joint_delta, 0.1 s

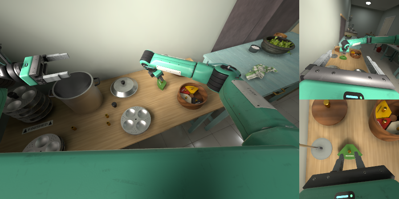R joints 73 13 -86 74 -129 102 122, 689 -91 86, 20 -42 -88, -89 -46 2, 34. L joints 0 56 18 119 130 -59 128, 488 318 363, 37 -92 -7, -93 -37 -1, 110. Torso joints 619. Camera 127 0 638, 57 -2 -82, -3 -100 0

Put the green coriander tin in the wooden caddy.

R498503497501496493498500 L500500500499500500500500
